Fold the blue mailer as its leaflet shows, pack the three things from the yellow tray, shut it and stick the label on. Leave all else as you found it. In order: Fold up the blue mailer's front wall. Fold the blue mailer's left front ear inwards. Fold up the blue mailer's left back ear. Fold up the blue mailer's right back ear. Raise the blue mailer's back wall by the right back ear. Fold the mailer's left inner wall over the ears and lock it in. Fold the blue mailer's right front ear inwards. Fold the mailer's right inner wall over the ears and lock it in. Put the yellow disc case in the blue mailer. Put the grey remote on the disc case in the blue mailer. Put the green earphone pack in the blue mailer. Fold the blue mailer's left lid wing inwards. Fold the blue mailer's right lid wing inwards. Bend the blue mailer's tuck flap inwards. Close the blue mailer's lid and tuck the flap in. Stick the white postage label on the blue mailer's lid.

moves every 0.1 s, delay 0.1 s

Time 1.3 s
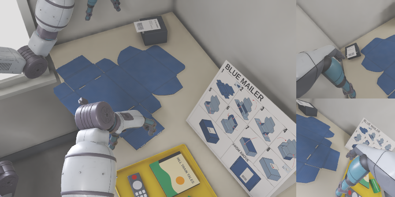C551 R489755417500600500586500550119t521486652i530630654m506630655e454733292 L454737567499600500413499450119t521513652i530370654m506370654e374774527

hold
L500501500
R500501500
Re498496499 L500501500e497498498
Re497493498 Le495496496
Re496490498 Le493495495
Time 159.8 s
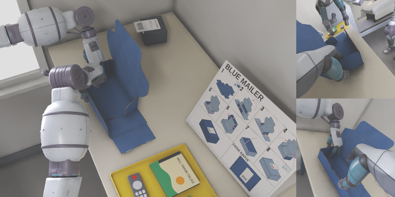C551 R453752469503599511551489585052t521509654i521608655m509554593e438746334 L444780513494600497445499584004t522450651i530427654m506425653e340714488

R500503500500500500500t500499500i500499500m500501500
Rt500504500i500496500m500500499
Rt500496499i500503499m500500501 L499502499
hold
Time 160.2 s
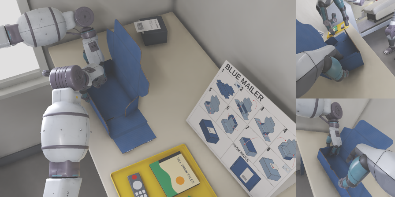C551 R453752469503599511551489585048t522511653i522605655m509554593e438746334 L444780513494600497445499584004t522450651i530427654m506425653e340714488

Rt500497500 Lm500512494
R499504500 L499503500
L499503499
hold
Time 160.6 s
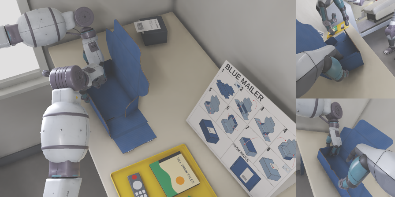C551 R453753469503599511551489585051t522509653i522607654m509554593e438746333 L444780512494600497445499584004t522450651i530427654m506425653e340714488

hold
L499502500500500500500
hold
R501502498500501501500 Lt502490497i499509497m501506497
R503502495501502501500 L500501500t500499500i500501500m500501500
R506503490502505502500 L500501499t500501500i500499500m500499500
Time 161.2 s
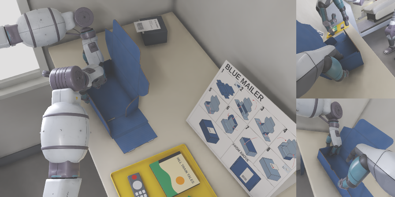C551 R453753468503599511552489585051t522509653i522607654m509554593e437746333 L444780512494600497445499584005t522451652i530426654m506425653e340714488

R510504484503508503500 L500500498501500500500
R514505478505512505500 L500499497501499500500t500500499i500499500m500499500
R518505473506515506500 L501497495502499500500t500501500m500499500
R519507470506516507500 L501497494503498500500t500504500i500496500m500495500
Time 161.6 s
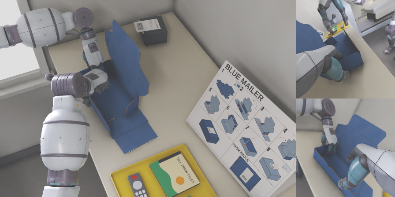C551 R458755460498598518565488575051t522509653i522607654m509554593e433751325 L444780511494600498445498583009t521453652i530424655m506423653e338715488

R520507469507517506500e485511471 L500497493504498501500t500514501i500491500m500491501
R520508469507517506500 L499498493504498501500t500518501i500488500m500488501
R520508469507517506500 L500498493504498500500t500517501i500488500m500487501
R518507470506516506500 L500499493504498500500t500514500i500489500m500488500
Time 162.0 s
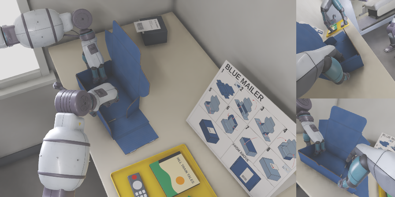C551 R465757450495596527580488559051t522509653i522607654m509554593e427755313 L444778509493600503443493582033t521467653i530414655m506413654e335716489

R516506474505514505500 L500499494503498500500t500512500i500489500m500488500
R513504480504511504500 L500499495503498500500t500512500i499489500m500488500
R509504486502508503500 L500502495503498501500t500512500i499489500m500488500
R505503492501505502500 L500505496t500512500i500489500m500489500
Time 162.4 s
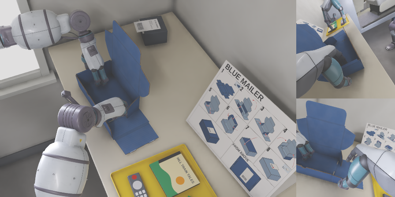C551 R472759440493593536591491541051t522509653i522607654m509554593e421758307 L444778507492599509440488579066t521484653i530399655m506396654e332716489

R502501497 L500506498501500500500t500510500i500490500m500491500
L500508500i500494500m500495500
L500507500m500498500
R500501500 L500508500
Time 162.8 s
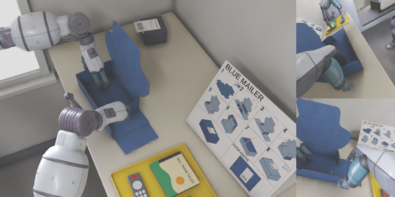C551 R472759439494593536591491539051t522509653i522607654m509554593e420759307 L445779506493599509440488579082t521493653i530392655m506389654e332717488

Li500496499m500498500
Li500496500
Li500495500
Lm500497501
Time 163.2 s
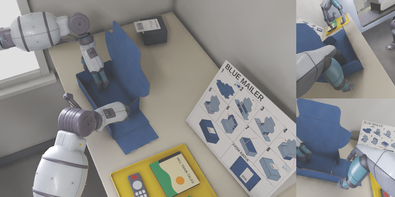C551 R472759439494593536591491540051t522509653i522607654m509554593e420759307 L445779506494599508440490579083t521494653i530393654m506389654e332717488

Li500494500
Li500494500
R502499501 Li500493500m500497501
R503498502
Li500493500
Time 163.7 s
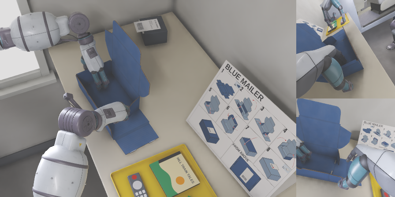C551 R472759439494593536591491540051t522509653i522607654m509554593e420759307 L444779507494599508440490579083t521494653i530392655m506389654e332717488

Li500493499
Li500492499m500497501
hold
Li500495500m500496501
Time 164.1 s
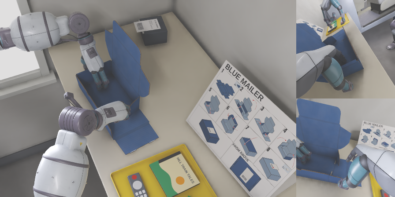C551 R472759439494593536591491540051t522509653i522607654m509554593e420759307 L445779506494600508440490579086t521494653i530386654m506390654e332717488

L500508499i500498500
L500510500i500499500m500495501
L500511500i500500501m500494501
L500512500i500501500
Li500502500
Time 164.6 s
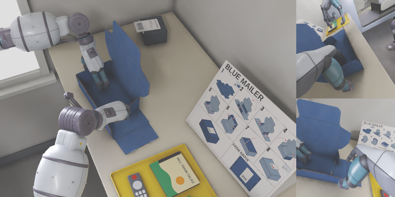C551 R472758439494593536591491540051t522509653i522607654m509554593e420759307 L445779506495600508440491579086t521494653i530386655m506389654e332717488

Li500502500
L499512500i499503501m499493502
L499512500i499503501m499492502
Li499504501
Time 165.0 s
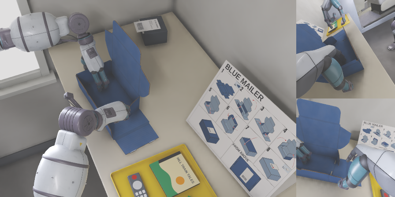C551 R472759439494593536591491540051t522509653i522607654m509554593e420759307 L445779506495600507440492579085t521494653i530387655m506390654e332718488

Lm499491501
R502504501 L500513500i500505500
R503510501 Lm500490501
R503520501e498501492 Li500506500m500489501
R504527501500499500500e497502490
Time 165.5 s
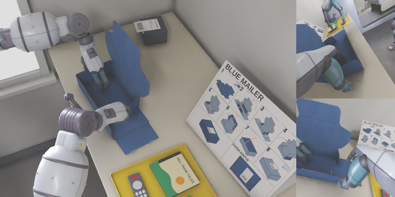C551 R472762439494593536591491540051t522509653i522607654m509554593e419759306 L445779506495600507440492579084t521494653i530387654m506391654e332718488

R507530502e497502492 Li500507501m499488501
R510529505500498501500 Lm499487501
R515523512499497502500 L499513501i500507501
R520516518499495503500 Li500507501m499488501
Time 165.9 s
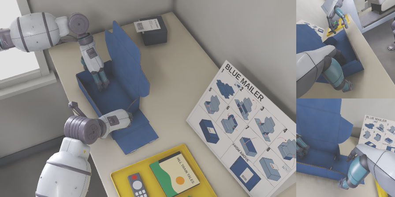C551 R475773440492593535591492542051t522509653i522607654m509554593e420759305 L445779506496600507439492579085t521494653i530388655m506389654e332718488

R520508525497494503500 Li500508500m499488501
R515504528495492503500
R506500530493492503500
R498498530492493502500 Li500507501
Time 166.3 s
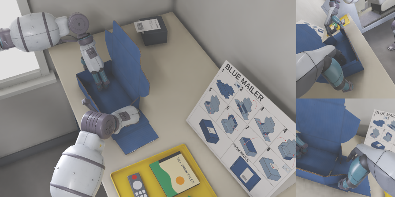C551 R481775450484595528586499552052t520508653i522607654m509554593e429754315 L445779506496600507440492579084t521494653i530391654m506388654e332718488

R491495529492496501500
R488494528493497500500 Li499505501
R487494526494499499500t503501500e504492528
R486494525495500498500e509489523
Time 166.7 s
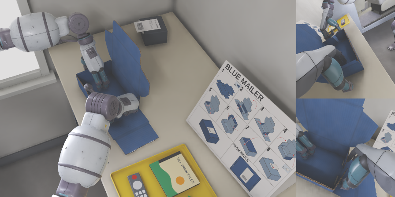C551 R477773460483597517583505556051t519509653i521607654m509554593e432751328 L445779506496600507440492579084t521494653i530392655m506386654e332718488

R486494524496500498500e515486519 Li500504500
R486496523496500498500t504500500e519484518 Li500503500m500491501
R487498522496500498500i500501501e519483517 Lm500492501
R488498519496500497500t503499500e512487518 L499514501i500502500
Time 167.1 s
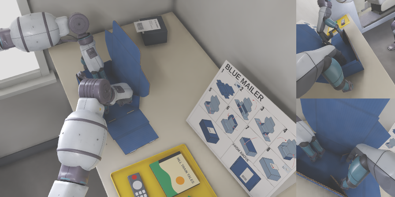C551 R472771467486598512583505555050t522510653i521607654m509554593e439744336 L445779506496600507440492579085t521494653i530392655m506386654e332718488

R490499513496500498500e503493514 Lm500493502
R490500507497500499500t501498500e498499509 Lm499494502
R493501502 Li499502500
R495502500t499498499 Li499501500m499495502
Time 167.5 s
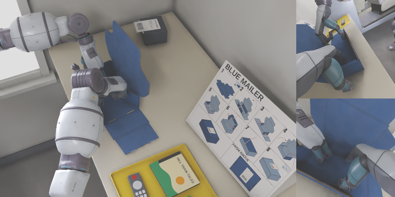C551 R467770471488599507583506555050t523511653i521607655m509554593e440743340 L445779506496600507440492579085t521494653i530392655m506386654e332718488

Ri500500499
R500502501t499496499
R504503504t499494500 Li499500500m499495502
R508503506t499493500 Li499499500
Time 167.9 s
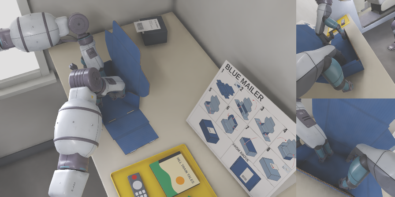C551 R467770471488599507583506555050t522510653i521607654m509554593e440743340 L445779506496600507440492579085t521494653i530392655m506386654e332718488

R510502507 Lm500496502
R512501507
R509501506i500501500 Li500498500m500497502
R507501504t500500501
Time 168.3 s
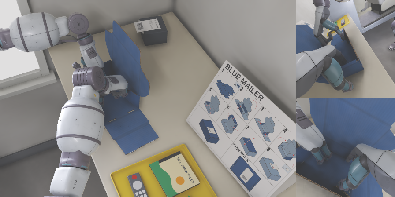C551 R471770474488599507583506555054t521506653i521607654m509554593e441741342 L445779506496600507440492579085t521494653i529392655m506386654e332718488

R503501500 Lm500498502
R502499496t500501501i500501500 Li500497500
R500495492t500501500
R501491490t500501500 Lm499499502
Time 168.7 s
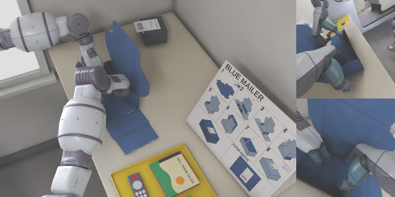C551 R471770472488599507583506555053t521507654i521607654m509554593e441742341 L445779506496600507440492579085t521494653i530392655m506386654e332718488

R501484490499500499500 Li500496500
R502479491498500499500 Lm499500502
R503475493498500499500t500500499
R503475494498500500500e511491501 Li500496500
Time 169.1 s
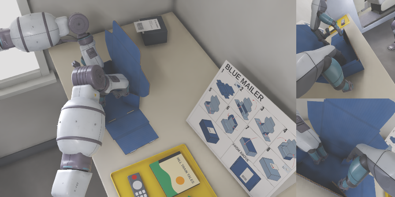C551 R471761468490599506583505555052t521508653i521607654m509554593e443740339 L445779506496600507440492580085t521494653i530391655m506386654e332718488

R503481496498500500500t500501500 Lm499501502
R502488498 Li500496500
R502496500
R501499501 L498515501m499501502
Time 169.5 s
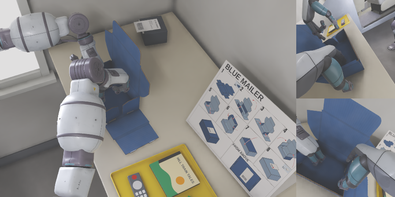C551 R472754466490599505583505555051t521509653i521608654m509554593e446738339 L445779506496600507440492580085t521494653i530390655m506386655e332718488

Lm499502502
hold
hold
Li501496499
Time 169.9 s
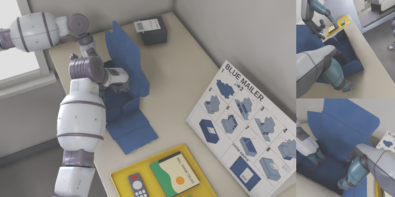C551 R471754466490599505583505555051t521509653i521608654m509554593e446738339 L445779506496600507440492580085t521494653i529390655m506387655e332718488

hold
R502504502 Lm500503501
Li500501500m500502502
Li500503500
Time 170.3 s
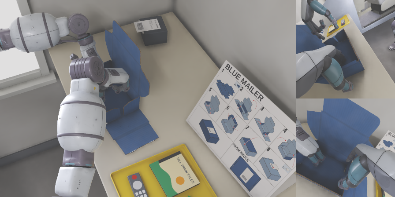C551 R472755466490599505583506555051t521509653i521608654m509554593e446738339 L445780506496600507440492580086t521494653i530387654m506388654e332718488

hold
Li499504501
R501502502
R501502501499501500500t500502500i500496500 Li499503501
R502503497499503500500t500504498i500493494
R504504491498506500500t501508492i502490489 Li500504500
R507505483497510501500t502511484i503490484
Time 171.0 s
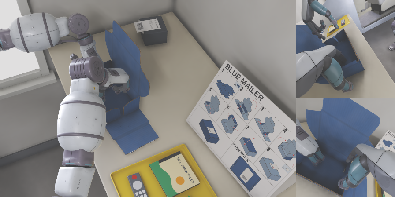C551 R472755464491599504586506551042t522514651i522599649m509554593e445739339 L445779506496600507440493580085t521494653i530389655m506388655e332718488

R508505478495514502500t502510482i501497492
R510507472494518502500t501504490i501497492
R511510469494519502500t500502494i500499497
R514512466494520502500i501498496e498505489
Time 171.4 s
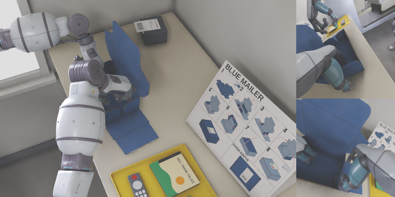C551 R475757452488599501595511530030t524523635i524593637m509554593e443741336 L445779506496600507440492580084t521494653i530390655m506388655e332718488

R517516465494520502500t501500498e498505487 Lm500501502
R521521463496520503500e496507484 Lm500500502
R523527462497520504500e493510480 Li499502500
R525530462498520504500e493510479
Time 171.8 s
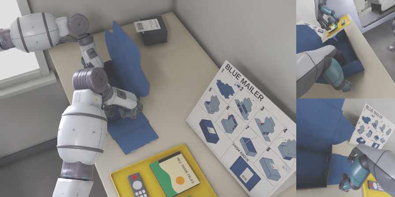C551 R483764437484599500599516502029t525523633i524593635m509554593e442744329 L445779506497600507440492579084t521494653i530390654m506388655e332718488

R523532466499518503500t499500500e493509480
R520531473499514502500 Li500502501
R514529481499510502500
R508526490
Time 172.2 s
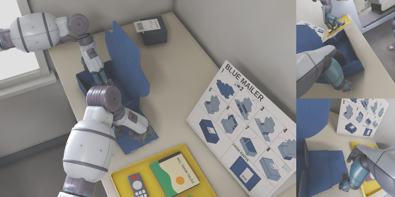C551 R490775426481598503597519483029t524524633i525593635m509554593e439747322 L445779506496600507440492579084t521494653i529391655m506388655e332718488

R503522497499502500500 Li500501500m499500501
R501516500
R501510501
R501506502
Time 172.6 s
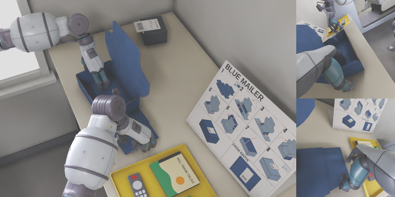C551 R491782424480598503596520480029t524524633i525593635m509554593e437749321 L445779506496600507440492579085t521494653i529390655m506387654e332718488

Li501501500
Lm500501501
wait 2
R501502501
R501504501
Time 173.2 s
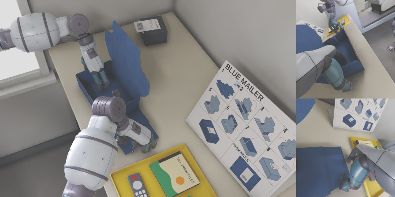C551 R491783424481598503596520480029t524524633i525593635m509554593e437749321 L445779506496600507440492579085t521494653i529390655m506388654e332718488

Li501500500
R500504501
R500503503
R499503504
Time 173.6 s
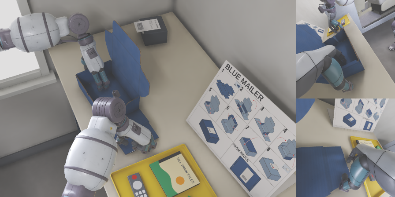C551 R491783424481598503596519480029t524524633i525592635m509554593e436749321 L445779506496600507440492579085t521494653i530390654m506387654e332718488

R498503505 Lm499502502
R498503505
R498502505
R498502506
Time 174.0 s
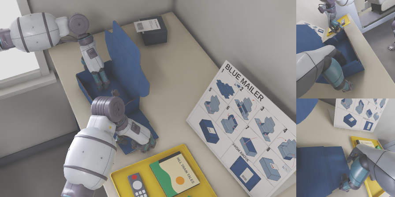C551 R490783425481598503596519479029t524524633i524593635m509554593e436749322 L445779506496600507440492579085t521494653i530390654m506388654e332718488

R498502506 Li502500501
R498503506
R502502501 Li502499501
Ri500498500
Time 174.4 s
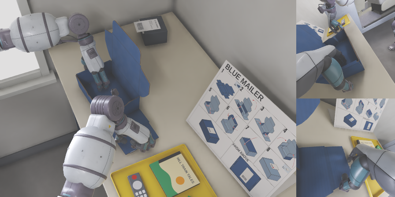C551 R489783425481598503596519479030t524524633i524594635m509554593e436749323 L445779506496600507440492579084t521494653i530391655m506388655e332718488

hold
Ri500499500 Li502499500m498502501
R500502502500500500500
hold
R500502503499500499500
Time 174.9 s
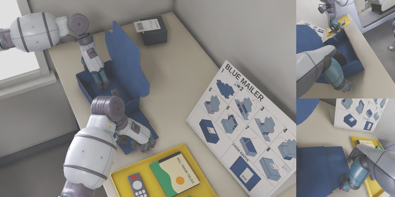C551 R490783425481598503596519479029t524524633i524593635m509554593e436749322 L445779506496600507440493579085t521494653i530390655m506388655e332718488

R500502503499500498500
R499501503500501497500 Li501499499
R499499503500501497500
R499497504500501497500i500498499
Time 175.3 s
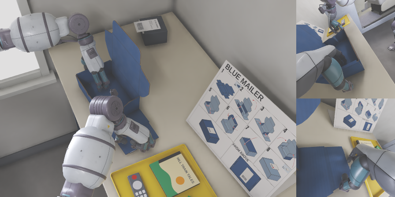C551 R489783426485599503596515478030t524524633i524594636m509554593e435750322 L445779506496600507440492580084t521494653i531390654m505388654e332718488

R499493505 Li500499500
R499489505
R498483507i500496499 Lm499501502
R497479509 Lm500501502
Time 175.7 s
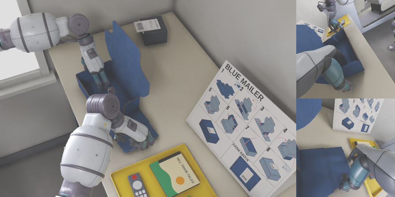C551 R489778426487599503596514477030t524524633i524595635m509554593e436749324 L445779506496600507440492580085t521494653i530390654m505388654e332718488

R495474512499498500500i501495499 L498515503i500499501
R492471515499497500500e509492514
R490468519500495500500e510490516 Li499499501
R487467523500492501500i501495499 L498516502
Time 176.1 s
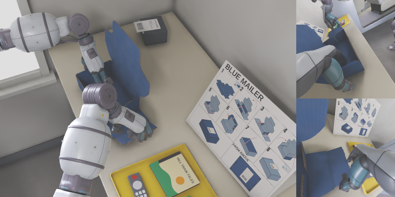C551 R487768430487599503597513479030t524524633i524594635m509554593e439746329 L445779506496600507440492580085t521494653i531390655m506388655e332718488

R485468526500490501500i501495499 L498516502504499504500
R482471528499488501500
R482476529499487500500
R482481530500487500500e515484516 Li498499499
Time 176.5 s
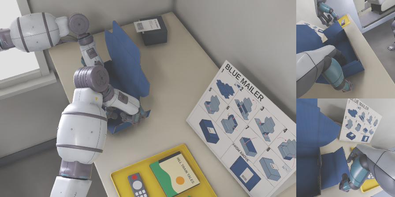C551 R479754441487599500599513495028t524524633i525590634m509554593e441742337 L445779506496600507440492579085t521494653i531390655m505388655e332718488

R484487528500488501500e519482511 L498515502m500501501
R488491523500490501500i500499500e513486510
R490495519500492501500i500500501e505492510
R493497514500495501500i500501501e505493506
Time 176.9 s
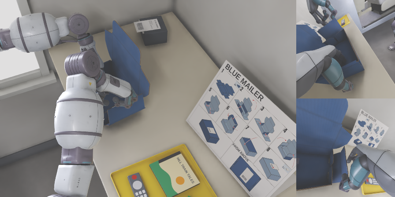C551 R473749450487599498599513509028t524524633i525590634m509554593e447736342 L445779506496600507440492579085t521494653i530390654m505388654e332718488

R497499509500497501500i500502501e506494502
R500501505e504497499
Ri499502500 Li499500501m501501502
hold
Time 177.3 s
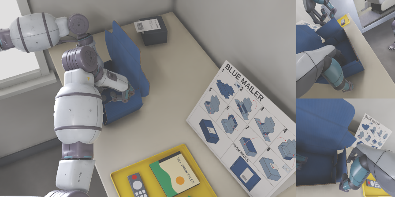C551 R472748452487599498598514512029t524524633i525591635m509554593e448735343 L445779506496600507440492579085t521494653i529389654m505388654e332718488

Ri500502500
R501502502500500500500
hold
Rt501498504i500504506m500500505 Li500501499
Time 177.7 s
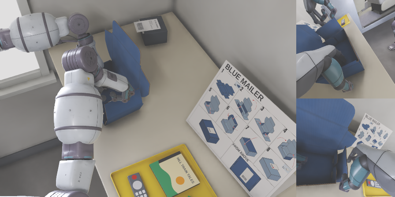C551 R472748452487599498598514512030t524524633i524593635m509554593e448735342 L445779506496600507440492579085t521494653i530389655m506388655e332718488

Rt501489515i500515516m499504524
Rt500476519i499529517m497529550
Rt501468514i502529511m497566554 Li499500500
Rt498474505m498563536
